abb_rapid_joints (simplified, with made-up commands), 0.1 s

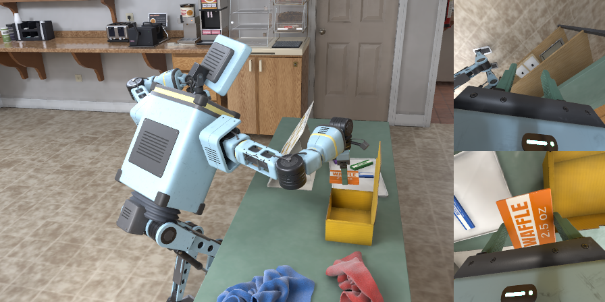R joints 141 100 -93 108 -95 100 -118, 367 -594 118, 8 -9 -99, -82 -57 -1, 88. L joints 150 75 -97 132 -80 88 -53, 412 305 159, 20 -10 -98, 91 -34 22, 50. Torso joints 307. Base. Camera -1038 -1485 952, 61 68 -40, 73 -68 -5
T_ROB_R: MoveAbsJ [141.0,100.4,-93.4,107.7,-94.7,100.1,-118.3], v10, fine, tool0;
T_ROB_R: g_MoveTo 88.4;
T_ROB_L: MoveAbsJ [149.6,75.0,-97.4,131.8,-79.6,87.7,-53.3], v10, fine, tool0;
T_ROB_L: g_MoveTo 49.8;
Set_torso [306.5];
Set_base [0.0,0.0,0.0];

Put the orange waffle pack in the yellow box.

T_ROB_R: MoveAbsJ [141.7,106.0,-91.5,106.7,-95.2,102.6,-123.7], v300, fine, tool0;
T_ROB_R: g_MoveTo 84.9;
T_ROB_L: MoveAbsJ [149.8,75.0,-97.2,131.8,-79.4,87.9,-53.2], v30, fine, tool0;
Set_torso [304.8];
